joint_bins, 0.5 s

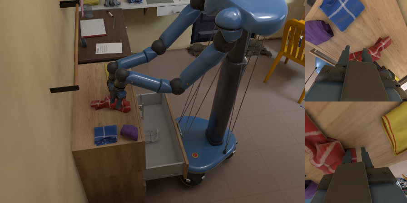R joints -15 41 45 1 -85 39, 639 -58 819, 1 2 -100, -39 -92 -2, 32. L joints -8 30 83 -2 -99 43, 648 142 932, 24 0 -97, 56 -82 14, 40. Torso joints 691. Base. Camera 643 1333 2124, -13 -70 -71, -98 17 1

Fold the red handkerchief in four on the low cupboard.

128 133 113 128 138 128 87 128 129 126 128 129 128 109 128 128 128 128
